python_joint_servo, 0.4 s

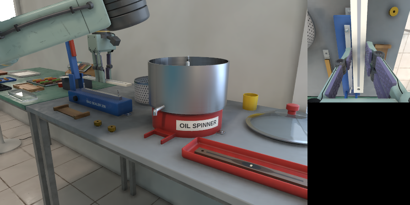R joints 47 106 -79 110 109 -94 -25, 668 83 899, 0 0 -100, -100 0 0, 25. Torso joints 583. Base. Camera 146 -601 1048, 73 63 -29, 65 -76 -2
arm.servo_j([0.821, 1.853, -1.387, 1.916, 1.898, -1.638, -0.441])
arm.gripper.move(0.025)
torso.move(0.583)
base.move(0.000, 0.000, 0.000)

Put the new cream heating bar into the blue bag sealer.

arm.servo_j([0.737, 1.848, -1.410, 1.863, 1.883, -1.635, -0.415])
arm.gripper.move(0.000)
